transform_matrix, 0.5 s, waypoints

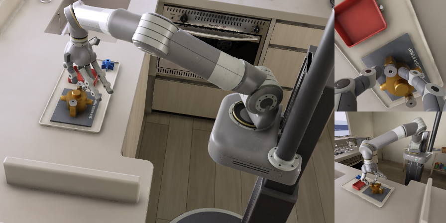R 695 -62 88, 0 1 -100, -93 36 0, 31, tips 0 -28 176, 30 125 156, 0 26 178, -30 125 157. Camera 109 1155 1150, 15 -74 -66, -95 -29 11
matrix: -0.361 -0.933 0.000 0.695 -0.933 0.361 0.006 -0.062 -0.006 0.002 -1.000 0.088; gripper: 0.031; thumb: 0.000 -0.028 0.176; index: 0.030 0.125 0.156; middle: 0.000 0.026 0.178; ring: -0.030 0.125 0.157

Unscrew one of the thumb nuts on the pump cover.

matrix: -0.717 -0.697 0.003 0.694 -0.697 0.717 0.005 -0.062 -0.005 0.002 -1.000 0.088; gripper: 0.008; thumb: 0.000 -0.020 0.175; index: 0.030 0.124 0.157; middle: 0.000 0.015 0.176
